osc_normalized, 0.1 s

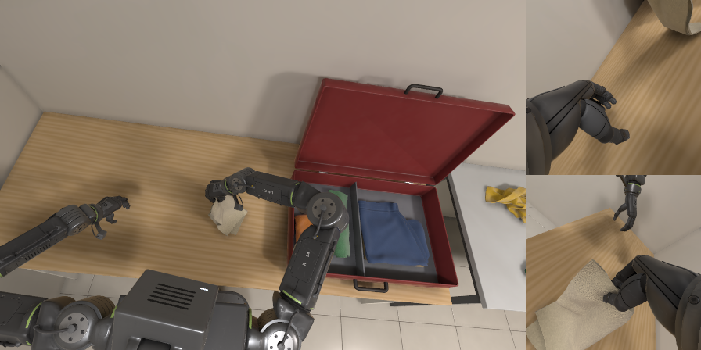R 476 0 1002, 0 0 -100, 0 100 0, 0, tips 12 27 104, 17 38 104, 3 39 105, -11 39 103, -23 40 92. L 404 333 957, 0 0 -100, -91 42 0, 50, tips 12 -8 104, 17 -71 105, 3 -70 105, -11 -71 102, -23 -73 92. Base. Camera 112 -88 1965, 45 -7 -89, 7 -99 12

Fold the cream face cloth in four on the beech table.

[0.015, -0.010, 0.056, 0.030, -0.006, -0.042, 1.00, 0.000, 0.000, 0.000, 0.000, 0.000, 0.000, 0.000, 0.000, 0.000, 0.000, 0.000, 0.000, 0.000, 0.000, 0.000, 0.000, 0.000, 0.000, 0.000, 0.000, 0.000, -0.23, 0.000, 0.000, 0.000, 0.000, 0.000, 0.000, 0.000, 0.000, 0.000, 0.000, 0.000, 0.000, 0.000, 0.000, 0.000, 0.000, 0.000, 0.000]
